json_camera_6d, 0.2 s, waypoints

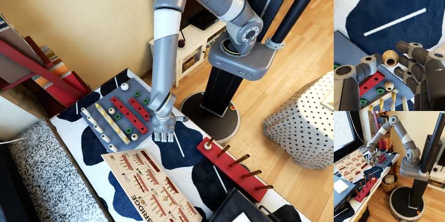R -7 102 769, 3 50 87, -8 87 -49, 31, tips 0 -26 176, 30 22 177, 0 28 179, -30 22 177. Base. Camera 831, -4 -50 -87
{"arm": {"position": [-0.007, 0.102, 0.769], "rotation": [0.997, 0.049, -0.068, -0.076, 0.867, -0.493], "gripper": 0.031, "thumb": [0.000, -0.026, 0.176], "index": [0.030, 0.022, 0.177], "middle": [0.000, 0.028, 0.179], "ring": [-0.030, 0.022, 0.177]}, "base": [0.000, 0.000, 0.000]}

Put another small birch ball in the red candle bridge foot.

{"arm": {"position": [0.026, 0.132, 0.729], "rotation": [0.990, -0.135, 0.032, 0.133, 0.856, -0.499], "gripper": 0.016, "thumb": [0.000, -0.021, 0.174], "index": [0.030, 0.022, 0.177], "middle": [0.000, 0.020, 0.176], "ring": [-0.030, 0.022, 0.177]}, "base": [0.000, 0.000, 0.000]}
